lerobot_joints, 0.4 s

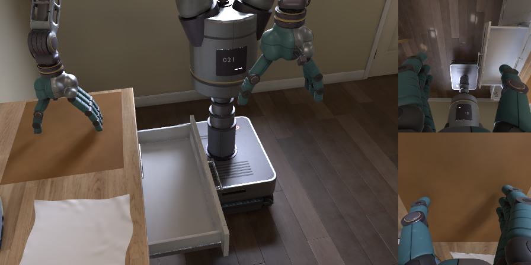R joints 74 39 32 95 -48 45 -107, 449 -738 948, -1 0 -100, 1 100 0, 202, tips 0 -119 232, 37 116 235, 0 116 235, -37 116 235. L joints -32 48 -22 79 -4 61 108, 753 -8 1183, 0 0 -100, 0 -100 0, 202, tips 0 120 232, 37 -117 234, 0 -117 234, -37 -117 234. Torso joints 228. Camera 1678 -430 1831, -76 13 -63, 19 98 -2
{"right_j1.pos": 74.1, "right_j2.pos": 38.5, "right_j3.pos": 31.7, "right_j4.pos": 95.1, "right_j5.pos": -48.2, "right_j6.pos": 44.8, "right_j7.pos": -107.0, "right_grip.pos": 100, "right_thumb_x.pos": 0.0, "right_thumb_y.pos": -119.1, "right_thumb_z.pos": 232.1, "right_index_x.pos": 36.8, "right_index_y.pos": 116.4, "right_index_z.pos": 234.7, "right_middle_x.pos": 0.0, "right_middle_y.pos": 116.4, "right_middle_z.pos": 234.7, "right_ring_x.pos": -36.8, "right_ring_y.pos": 116.4, "right_ring_z.pos": 234.7, "left_j1.pos": -32.2, "left_j2.pos": 47.6, "left_j3.pos": -21.9, "left_j4.pos": 79.4, "left_j5.pos": -3.6, "left_j6.pos": 60.9, "left_j7.pos": 108.1, "left_grip.pos": 100, "left_thumb_x.pos": 0.0, "left_thumb_y.pos": 119.6, "left_thumb_z.pos": 231.8, "left_index_x.pos": 36.8, "left_index_y.pos": -116.9, "left_index_z.pos": 234.5, "left_middle_x.pos": 0.0, "left_middle_y.pos": -116.9, "left_middle_z.pos": 234.5, "left_ring_x.pos": -36.8, "left_ring_y.pos": -116.9, "left_ring_z.pos": 234.5, "t1.pos": 228.3}

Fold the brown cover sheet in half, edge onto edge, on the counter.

{"right_j1.pos": 74.4, "right_j2.pos": 38.7, "right_j3.pos": 31.9, "right_j4.pos": 95.3, "right_j5.pos": -48.8, "right_j6.pos": 44.1, "right_j7.pos": -106.6, "right_grip.pos": 100, "right_thumb_x.pos": 0.0, "right_thumb_y.pos": -119.0, "right_thumb_z.pos": 232.1, "right_index_x.pos": 36.8, "right_index_y.pos": 116.3, "right_index_z.pos": 234.7, "right_middle_x.pos": 0.0, "right_middle_y.pos": 116.3, "right_middle_z.pos": 234.7, "right_ring_x.pos": -36.8, "right_ring_y.pos": 116.3, "right_ring_z.pos": 234.7, "left_j1.pos": -32.2, "left_j2.pos": 47.6, "left_j3.pos": -21.9, "left_j4.pos": 79.4, "left_j5.pos": -3.6, "left_j6.pos": 60.8, "left_j7.pos": 108.1, "left_grip.pos": 100, "left_thumb_x.pos": 0.0, "left_thumb_y.pos": 119.6, "left_thumb_z.pos": 231.8, "left_index_x.pos": 36.8, "left_index_y.pos": -116.9, "left_index_z.pos": 234.5, "left_middle_x.pos": 0.0, "left_middle_y.pos": -116.9, "left_middle_z.pos": 234.5, "left_ring_x.pos": -36.8, "left_ring_y.pos": -116.9, "left_ring_z.pos": 234.5, "t1.pos": 228.7}
